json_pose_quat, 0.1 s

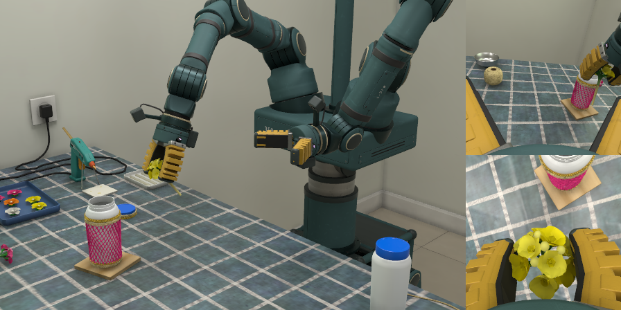R 737 103 197, 43 2 -90, -12 -99 -8, 45. L 570 270 252, 99 -16 0, -16 -99 0, 87. Camera 1468 1134 671, -64 -70 -33, -74 68 -1
{"right": {"position": [0.737, 0.103, 0.197], "rotation": [0.027, -0.973, 0.068, -0.220], "gripper": 0.045}, "left": {"position": [0.570, 0.270, 0.252], "rotation": [0.056, 0.705, -0.054, 0.705], "gripper": 0.087}}

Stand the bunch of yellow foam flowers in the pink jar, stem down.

{"right": {"position": [0.766, 0.092, 0.219], "rotation": [0.027, -0.956, 0.026, -0.292], "gripper": 0.043}}
